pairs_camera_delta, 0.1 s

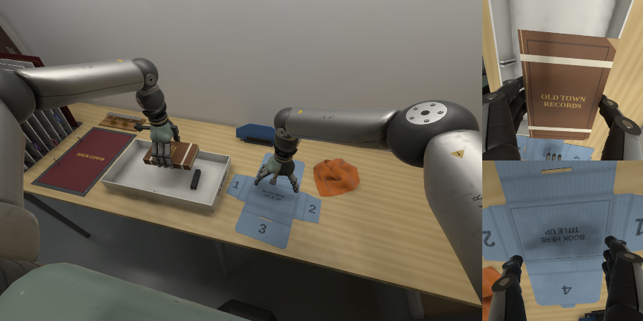R 135 87 777, -1 66 75, -93 -27 23, 126, tips 0 -75 145, 23 74 147, 0 74 147, -23 74 147. L -265 -32 778, 1 65 76, 17 -75 64, 107, tips 0 63 145, 23 -61 147, 0 -61 147, -23 -61 147. Base. Camera 698, 0 -65 -76

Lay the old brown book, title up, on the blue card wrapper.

R: position x=-2 y=+18 z=+22 rotation rx=+0.3 ry=+0.0 rz=+0.0 | L: position x=+0 y=-1 z=-1 grip=-15 thumb thumb_x=+0 thumb_y=-23 thumb_z=+2 index index_x=+0 index_y=+12 index_z=+1 middle middle_x=+0 middle_y=+13 middle_z=+2 ring ring_x=+0 ring_y=+13 ring_z=+1 | base forward=+0 left=+0 turn_left=+0.0
